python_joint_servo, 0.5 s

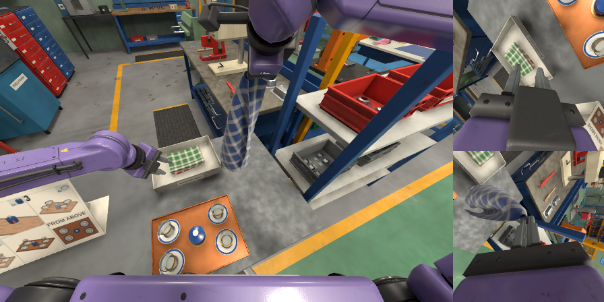R joints 156 27 69 101 80 91 -48, 490 -63 1395, 71 -1 -71, 71 -1 71, 3. L joints 168 67 15 138 -70 -57 -49, 433 224 1093, 40 -24 -88, -75 46 -47, 33. Torso joints 831. Base. Head 0 50. Camera 127 -1 1543, 64 0 -77, 0 -100 0
right.servo_j([2.729, 0.475, 1.203, 1.763, 1.394, 1.595, -0.846])
right.gripper.move(0.003)
left.servo_j([2.933, 1.167, 0.254, 2.405, -1.227, -0.988, -0.862])
left.gripper.move(0.033)
torso.move(0.831)
base.move(0.000, 0.000, 0.000)
head.move(0.002, 0.872)

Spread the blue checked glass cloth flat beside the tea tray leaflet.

right.servo_j([2.729, 0.470, 1.203, 1.760, 1.394, 1.597, -0.844])
right.gripper.move(0.005)
left.servo_j([2.934, 1.169, 0.252, 2.404, -1.227, -0.988, -0.864])
base.move(-0.062, 0.009, -0.313)
